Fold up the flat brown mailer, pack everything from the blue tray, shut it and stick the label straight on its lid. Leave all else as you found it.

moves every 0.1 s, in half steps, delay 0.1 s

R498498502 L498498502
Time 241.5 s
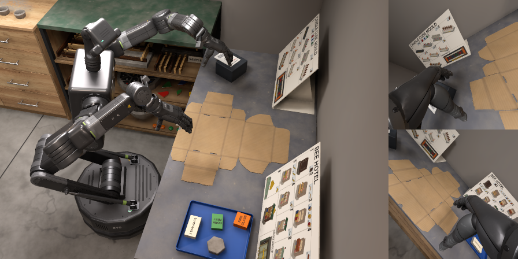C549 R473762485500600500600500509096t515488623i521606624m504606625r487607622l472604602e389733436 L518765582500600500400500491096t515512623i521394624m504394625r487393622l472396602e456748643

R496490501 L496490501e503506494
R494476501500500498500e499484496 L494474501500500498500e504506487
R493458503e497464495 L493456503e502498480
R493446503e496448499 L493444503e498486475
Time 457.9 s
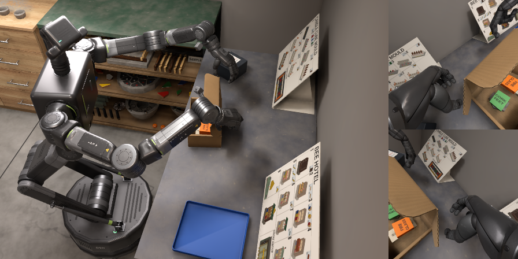C549 R524770494498598521593494537044t515517624i524576625m506576625r490540566l478539560e439748435 L525770563497598479408506538044t515483625i521423625m504424625r488423622l472421609e445760620

L500498502
hold
L498498502
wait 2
R481498505500504500500e494494489 L491498502500504498500
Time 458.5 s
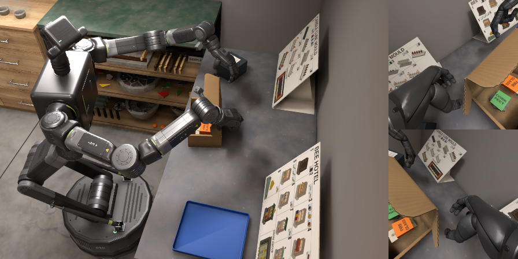C549 R524770494498598521593494537044t515517624i524576625m506576625r490540566l478539560e439748435 L525770563497598479408506538044t515483625i521423625m504424625r488423622l472421609e445760620

R465500512500508498500 L485498503498508498500
R458500517 L474498495498506498500
R462502519501502496500 L466500486498502498500e491508517
R467502522 L465504479498500498500
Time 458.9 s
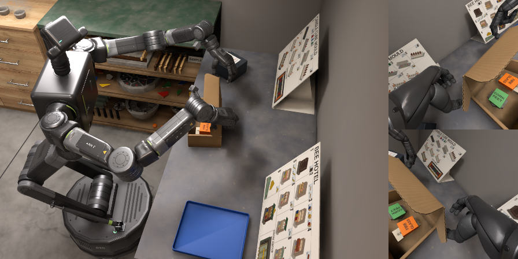C549 R518771496500598522594493533044t514517624i524576625m506576625r490540566l478539560e436748430 L521770562498598478409507541044t515483625i521423625m504424625r488423622l472421609e443762623

R473502526502500498500t501500500 L469504478498500498500
R478502529502500498500 L476502475498500498500
R482502529501500496500 L480502474498500498500
R486502532501500496500t503500500 L483502472498500498500t502500500
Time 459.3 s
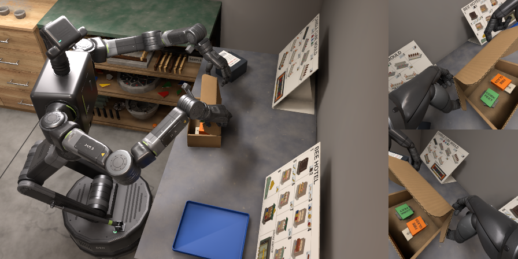C549 R514771501502597523594491533044t513517624i524576625m506576625r490540566l478539560e435749429 L516771558500597477409509541044t514483624i521423625m504424625r488423622l472421609e442763625

R488502530501500496500 L485502471499500496500
R482508519504500489500t504501501 L481506482496500489500
R474514507508500481500 L474512495491500480500t503499500
R469518500508500477500t504501501 L471518505490500478500
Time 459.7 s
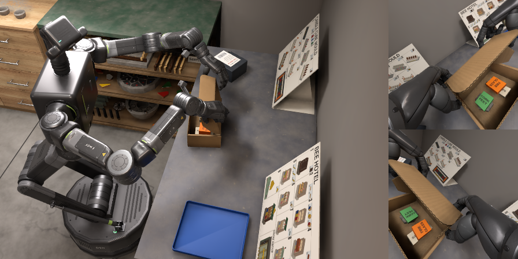C549 R512772506507597524593486533044t513517624i524576625m506576625r490540566l478539560e435750429 L514772553504597476410514541045t514484624i521423625m504424625r488423622l472421609e441766625

R469518500509500475500t504501500 L471520503488500477500t503499500
R474520499509500475500 L473520503488500477500i500501500
R476522500508500477500 L475524504490500478500t503500500
R478524500510500477500 L477526504490500478500t503500500
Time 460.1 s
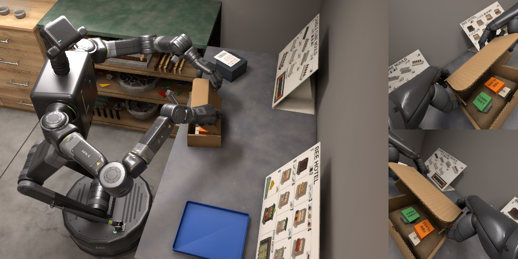C549 R506776506523593529589468532043t515518625i524577625m506576625r490540566l478539560e428757421 L509776554520593468414532539044t514482624i521423625m504424625r488423622l472421609e434775634

R478524500510500477500e470534476 L479526502490500478500
R480526498509500475500 L481526503490500478500
R484526499508500477500 L483528503490500478500i499502500
R490516500504500487500 L489518502492500486500
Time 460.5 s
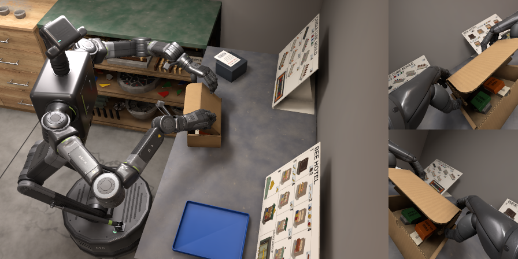C549 R503781506539585535582451529044t516518625i524577625m506576625r490540566l478539560e422764416 L505781554535586461421549537044t515482624i521423625m504424625r488423622l472421609e425783639

Rt501500500 Lt502501500
R500500500 Li500503500
Ri500499500
R498500500500500502500t501500500 L498500502502500502500
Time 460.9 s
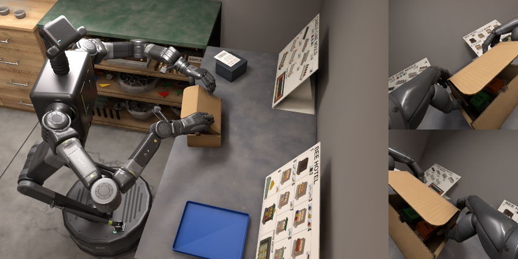C549 R502783506544582537579445528044t516517625i524577625m506576625r490540566l478539560e420768415 L504783554540582458424555535044t516483624i521423625m504424625r488423622l472421609e421786641

R492502499496494511500 L495504503506508511500
R489506496489488524500 L491506506512516523500
R487508496488484530500t501500500 L488510508515518529500t501500501
R487510496486486532500i499497499 L487512506517516530500i500503500
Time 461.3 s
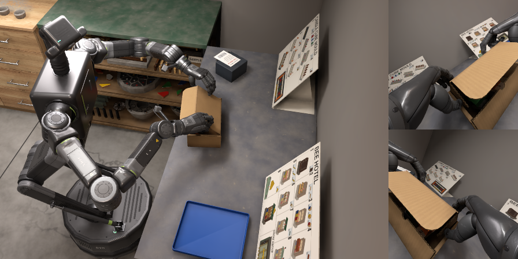C549 R501785506535587536582453533045t516517625i524578626m506576625r490540566l478539560e420764415 L503784555531586460422547541045t516484624i521423625m504424625r488423622l472421609e423782642

R488512498486488530500t500501499 L489514504519512530500
R492510501487490528500i499497500 L491512502517510528500t499499500
R498496498493496515500t499500500i500499500 L499496504508504514500i500503500
R505478493500504502500i501501501e502482500 L507480507500496500500i500501500
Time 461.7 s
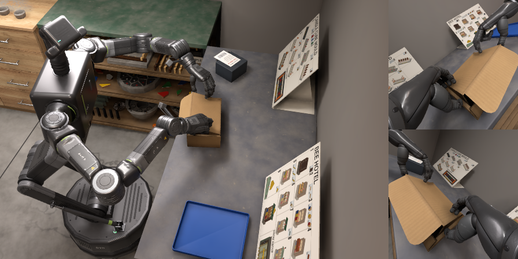C549 R498788505512595529586475544044t516517624i523575625m506578625r490540566l478539560e424757417 L500787556508595469419524554045t516483625i521425626m504422625r488423622l472421609e429776639

R511464482504516501500 L513464519498484502500i500498500m500503500
R511456474503526505500i500501500 L517462528497474508500m500501500
R493434480501530504500 L516476525494468513500
R472416495498532498500 L511496520493466517500e504488501
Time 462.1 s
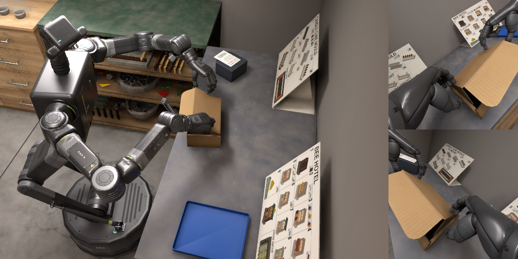C549 R500782501512595529591478536044t515517624i524576626m506577625r490540566l478539560e424753417 L503782559508595469414522545043t516483625i521424626m504424625r488423622l472421609e430773639

R462408509497532493500 L506506513491466517500
R461414523495532495500 L504508511491466517500
R468440555495526495500e540448550 L503510505489466516500
R477468583494522497500 L505514497489468514500
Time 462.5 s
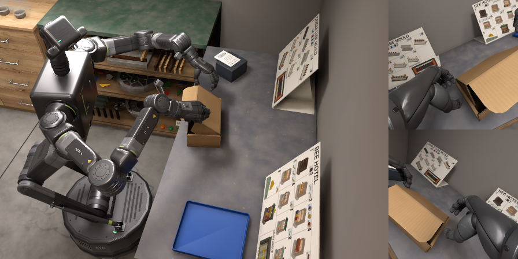C549 R494764502520595524596476514044t515517624i523576625m506576625r490540566l478539560e425744418 L505783562504594465403512521044t515483625i521424626m504424625r488423622l472421609e430772639

R484488599494518497500 L503528486490470512500
R486494599494518497500 L499542482490474510500
R486496601494516497500 L497542483493484505500
R485496593494514497500e542468605 L496530491
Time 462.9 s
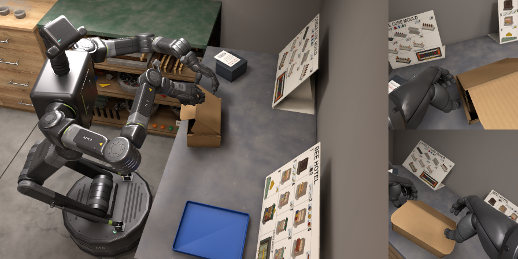C549 R491760521526595517596474501044t515517624i523576625m506576625r490540566l478539560e437737436 L506789560503591458400503499044t515483625i521424626m504424625r488423622l472421609e431775636

R489498561496510497500e522476569 L495520495
R497498518e507494526 L497520495t499500500
R503498494500500500500
R501500492 Lt496502500
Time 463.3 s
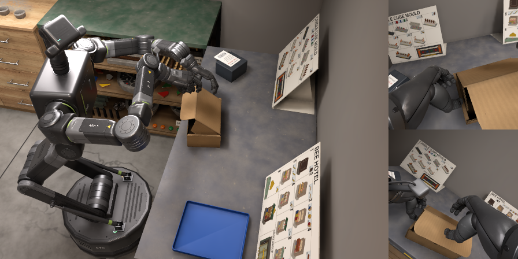C549 R489760534529595512596472494044t515517624i523576625m506576625r490540566l479539560e443732450 L505791560504590456400503496043t518482624i521424626m504424625r488423622l472421609e431777636

R501506496 Lt496501500
R501536496 Lt496501500
R501564494 Lt496502500
R503556492501500496500
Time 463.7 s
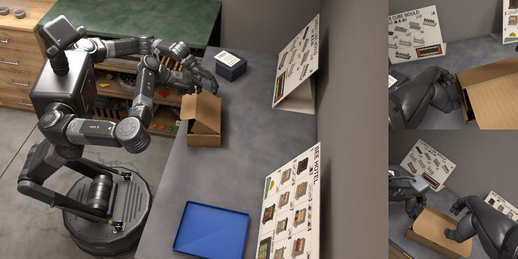C549 R489765533528595512596472495044t515517624i523576625m506576625r490540566l479539560e444737449 L505790560504590456400503497043t517482624i521424626m504424625r488423622l472421609e431777636

R503530496501500492500
R502516498500500490500 Lt495502501
R502516498498500489500
R507518497499500486500
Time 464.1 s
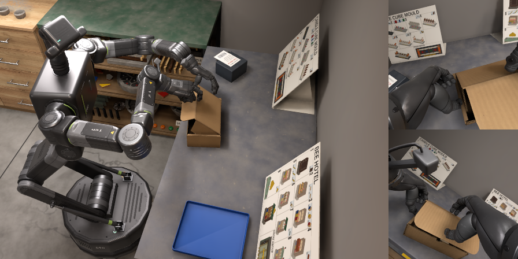C549 R490771533533594512595468495044t515517624i523576625m506576625r490540566l479539560e444740449 L506790560504590456400502497043t516482624i521424626m504424625r488423622l472421609e431777636

R511518498499500484500e501508496 Lt495502501
R513518496499500484500
R513516496499500484500t500501500
R515514497501500484500t500502500 Lt494503500
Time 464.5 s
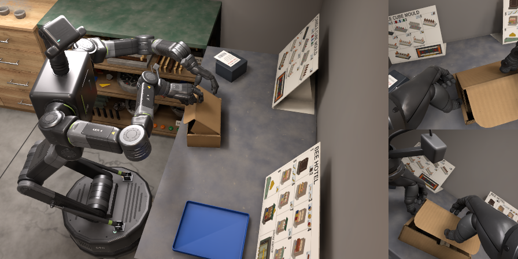C549 R492775533543590511590458495045t515516624i523576625m506576625r490540566l479539560e444742449 L505790560504590456400503496043t516482625i521424626m504424625r488423622l472421609e431777636

R517512497501500484500
R519510495499500484500 Lt494504500
R519508497499500486500t500503500
R514504499500500490500 Lt494504500
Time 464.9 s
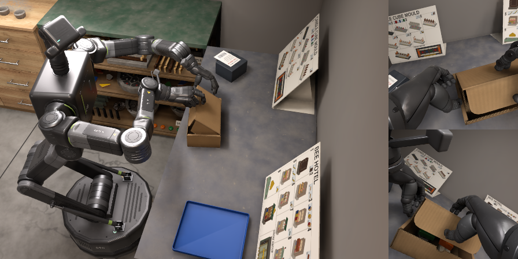C549 R495777532553584511585448496046t515516624i523576625m506576625r490540566l479539560e445745449 L505790560504590456400503496043t516482625i521424626m504424625r488423622l472421609e431777636

Rt500504500
R505500497t500504500
Lt494504500
R503502496t500504500
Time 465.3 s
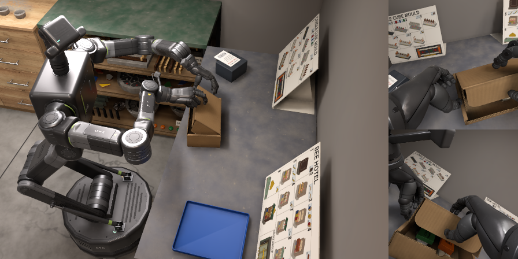C549 R496777532556582511583444496045t515516625i523576625m506576625r490540566l479539560e445746449 L505790560504590456400503496043t515482624i521424626m504424625r488423622l472421609e431777636

R500512498500500502500 Lt493505500
R496522497
R494530497500500502500e501510504
R492530497
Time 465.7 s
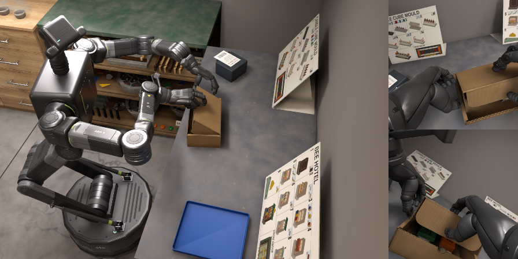C549 R495780532556582511583445496043t515519625i523576625m506576625r490540566l479539560e445747449 L505790559504590456400503496043t515482624i521424626m504424625r488423622l472421609e431777636

R494528499r500500501
R494526499499502504500t499501499
R490526500495504517500 Lt493506500
R486524501490506531500r500500501 L498516498
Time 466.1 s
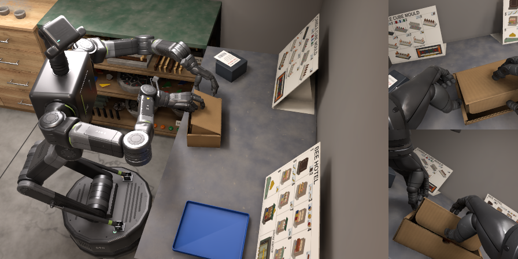C549 R493785533554584510584446496045t515517624i523577625m506577625r490540566l479539560e445749449 L505790559504590456400503496043t515482624i521424626m504424625r488423622l472421609e431777636

R484522499491506537500 L499496504
R484518499497502536500t500503500i500499500e501492504 L496476513504500499500
R486516497502500535500t500499501e499494496 L487462528512500490500
R488512498503500529500m500496499e499498496 L472462540520500481500t504498500
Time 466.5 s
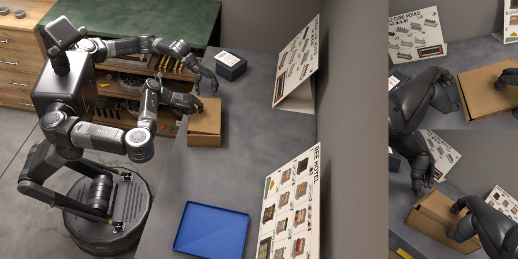C549 R490790533532595505595468495043t515520624i523576625m506580626r490540566l479539560e446748452 L506788562504591458400503496048t509487624i521424626m504424625r488423622l472421609e431776636

R490510500502500523500m500495499 L465468546523500476500t506496500
R492508501501500514500 L467474549523500476500
R496506499i500501500m500495500 L469476549524500478500t503497500
L469476547524498478500
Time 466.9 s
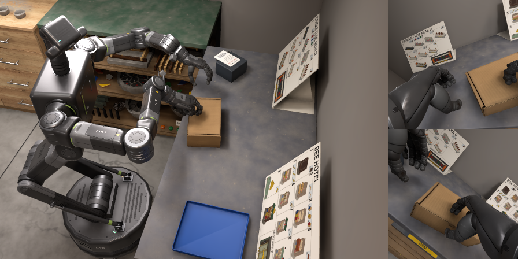C549 R488792533518598506598482495043t514518625i523576625m506577625r490540566l479539560e446748452 L500782572520594473402520498045t514484624i521424626m504424625r488423622l472421609e425772644

L469474545524498478500
L469476545522500480500e461476536
L469476547522500480500
L469476545522500480500
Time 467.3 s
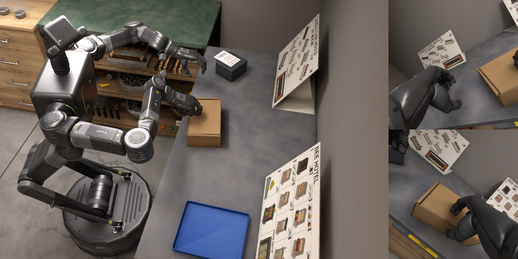C549 R488792533518598506598482495043t514518625i523577625m506576625r490540566l479539560e446748452 L494777583535593490406535502044t515483624i521424626m504424625r488423622l472421609e418768652

L481484525515500486500
L493494507
hold
hold
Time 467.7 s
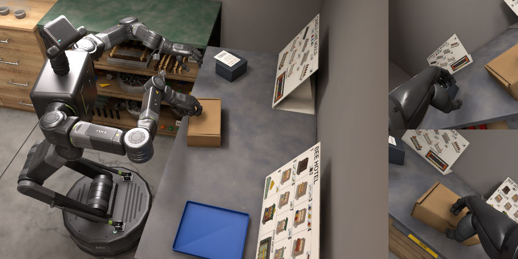C549 R488792533518598506598482495043t514518625i523577625m506576625r490540566l479539560e446748452 L491775589542591498410543505044t515483624i521424626m504424625r488423622l472421609e411766657

hold
Rm500499501
L497496495
hold
Rm499500500
hold
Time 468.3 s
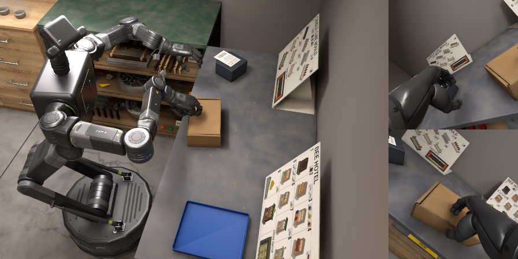C549 R488792533518598506598482495043t514518625i523577625m506576625r490540566l479539560e446748452 L491775588542591497409542505044t515483624i521424626m504424625r488423622l472421609e412766657

hold
Rm500500501 Lt500501500i500498500
Lt500507501i499491501m500510495r500506498l501501500
Lt500517501i497481501m501523480r500523487l503516497
Lt500523500i495477499m502530461r501534467l506534483
Rm500501500 Lt500522498i495480497m502521457r502530453l506538461
Lt500514497r502513461l504523456
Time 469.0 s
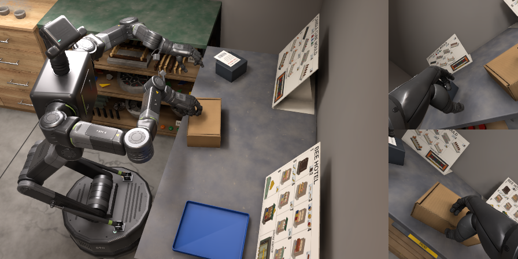C549 R488792533518598506598482495043t514518625i523577625m506576625r490540566l479539560e446748452 L491774588542591497410542505057t515498626i518405627m505447605r488446608l475439605e412766657

Lr501503477l500505470
Rm500501501 Lm500500496l500499487
Lm500500498r500500497l500499497
R498488498t501504500i500496500m500497501 L502496523498506491500t500490502i500505502l501500498
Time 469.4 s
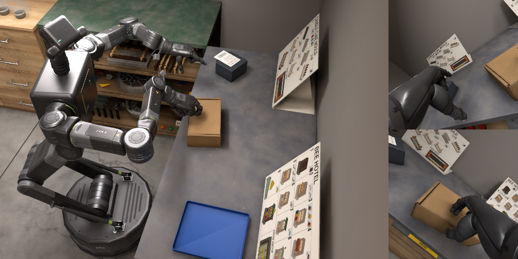C549 R488792533518598506598482495043t514518625i523577625m506576625r490540566l479539560e446748452 L491775588542591497409542505071t515512623i515394624m506456576r490460568l478461562e412766657

R498466498t501509499i500497500m500497500r500500499l500501499 L508496567494518477500t500484502i500510502
R507456497498490500500t502519496i499491499m500491498r500500497l501500497 L512496600492526468500t500484501i500511501e359478562
R516466493496472501500t502527492i499487497m500487495l501500497 L511494608490530464500t500488500i500512500l500500499e365464547
R525482486496460501500t499495500i501500500m500500501r500500501l500500501 L512494602490530464500t500490500i500511500e393448529
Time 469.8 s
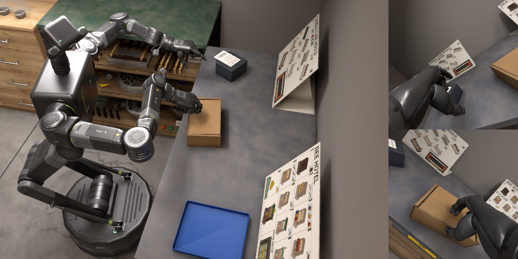C549 R489787533518598506598482497031t516526624i523572625m506572625r490540565l478539559e446746451 L494774600553584489417554512053t515498625i515404626m506456574r490460567l479461560e395763665

R532488481495456503500t499486503i501505501m500505502l500500502 L517492599490530464500t500488500i500512500
R532486483495456503500 L518494593490530464500t500486500i500512500
R529488487495454503500 L521506585488524463500i500511500
R528490489496454501500e490498478 L527514576484518463500t500491500i500512500
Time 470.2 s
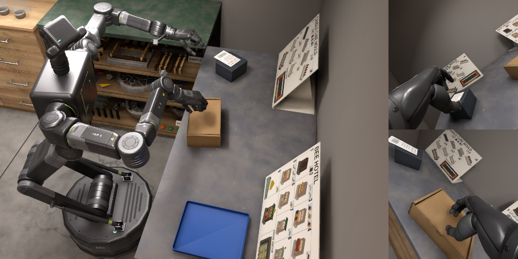C549 R494784530513599507595485527033t515524624i524572625m506572625r490540566l479539560e442745443 L498773620568567471437574524032t515484625i515419625m506456574r490460567l479461560e378754669

R529488487496454501500e493496484 L536524559479510462500t500492500i500512500e535580488
R531486485496454501500e496500491 L543540544475504459500t501497499i501506499r500500499
R533486484495452503500e502504502 L548552539473500458500t501501500i500502500
R531488485493450503500 L551552534473500458500t500498500i499503500
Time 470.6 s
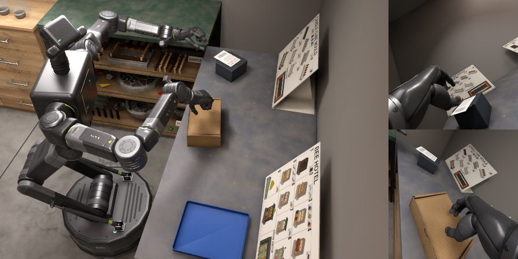C549 R501782528508599507578489561036t515522624i524572625m506572625r490540566l479539560e441745440 L507779635582537456466593514015t515474624i516432625m506456574r490460566l479461560e387774665

R531488487494450501500 L546560535478500465500t501489498i501511498m500500498r500500499l500500499
R529488487496452501500 L540572536482498474500t500499500i500501500m499500500r500500501l501500500
R527488487496454501500 L528556527490498486500t500498499i500503499r500500501
R529486485494452501500 L510528510t499503501i499496501m500500501l500500501
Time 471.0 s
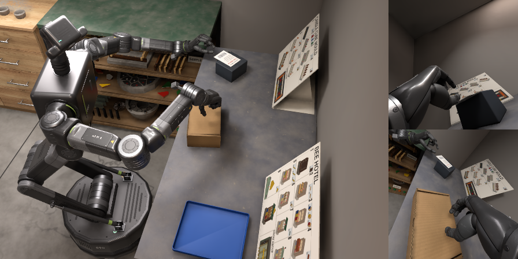C549 R508780525504600506553493585036t515522624i524572625m506572625r490540566l479539560e444748446 L516792643587511453487599499009t516470624i516437625m506456574r490460566l479461559e402791652

R529486487493450503500
R529486487493450503500 L496496499500500500500
R522490490496462501500
R509496494498482500500
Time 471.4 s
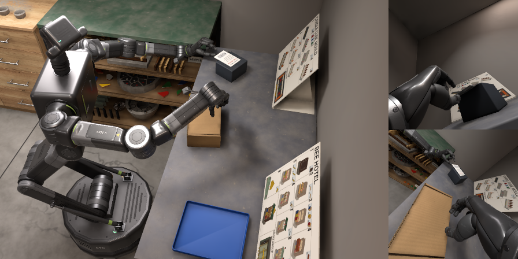C549 R514777523501600503524497597036t515522624i524572625m506572625r490540566l479539560e447747457 L517794643588510453488599499011t515472624i515435625m506456574r490460567l478461560e403791651

hold
R497496495
hold
hold
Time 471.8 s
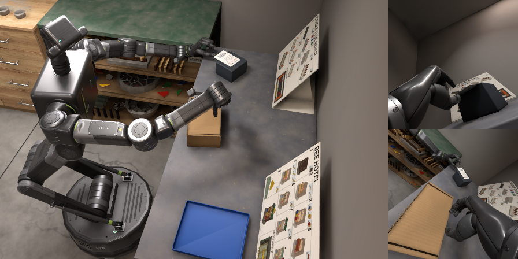C549 R515777522500600502516498599036t515522624i524572625m506572625r490540566l479539560e448746461 L517794643587510453488599499011t515472624i515435625m506456574r490460567l478461560e403791651

hold
hold
R496498497
hold
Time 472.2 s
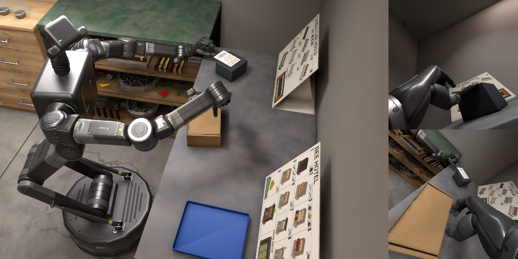C549 R515777523500600502516498599036t515522624i524572625m506572625r490540566l479539560e448746461 L517794644587510453488599499011t515472624i515435625m506456574r490460567l478461560e403791651

hold
hold
L508496487t500496500i500503500
L520494477t500495499i500503499r500500499l501500499
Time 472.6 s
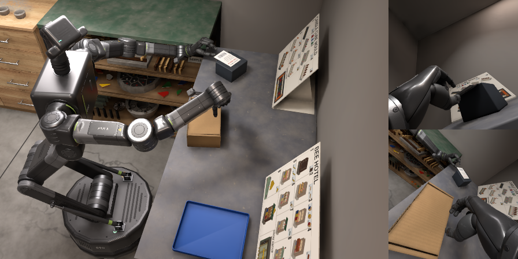C549 R515777522500600502516498599036t515522624i524572625m506572625r490540566l479539560e448746461 L518794643587510453488599499011t515471624i515435625m506456574r490460567l478461560e404792651

L526494470t501485496i502513496m500500498r500500497l501500498
L525496472t500499500i500501500m500501500r500500499l501500500
L513496482t501492498i501507498m500500499r500500499l500500499
L503496492t500506502i499494502m500500501r500500501l500500501
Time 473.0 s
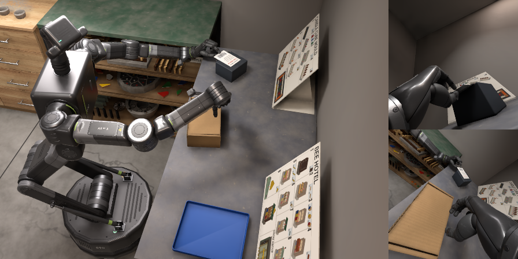C549 R515777522500600502516498599036t515522624i524572625m506572625r490540566l479539560e448746461 L523793638587510452488599499000t515463623i516442624m506457573r490460565l479461559e407792648

Lt500498500i500501500
Lt500492497i501508497m500500497r500499498l500500498
Lt500498501i500501501m500500501r500500501l500500501
Lm500500501r500500501l500500501
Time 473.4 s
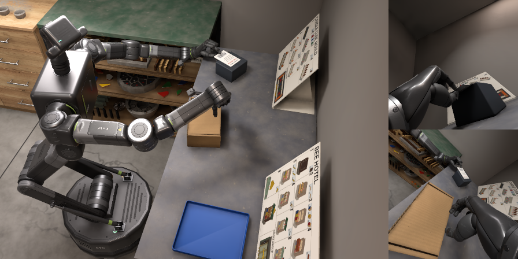C549 R515777523500600502516498599036t515522624i524572625m506572625r490540566l479539560e448746461 L523793638587510453488599499000t515460622i517446623m506456572r490460565l479461558e408793648

Lt500503501i499496501l500500501
Lt501486495i502514495m500500498r500499498l500500498
Lt503473488i505526488m500500497r500500497l501500497
Lt500500502i500499502m500500501r500500501l500500501
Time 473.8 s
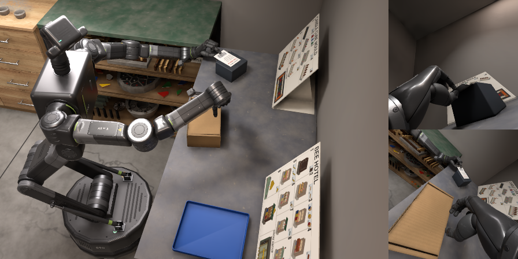C549 R515777522500600502516498599036t515522624i524572625m506572625r490540566l479539560e448746461 L523793638587510453488599499000t516458622i517447623m506456573r490459565l478461558e408793648

Lt500496499i500503499m500500501r500500501l500500501
Lt502485493i503514493m500500498r500499498l500499499
Lt503475486i505525486r500500497
Li505524486m500500497r500500497l501499497
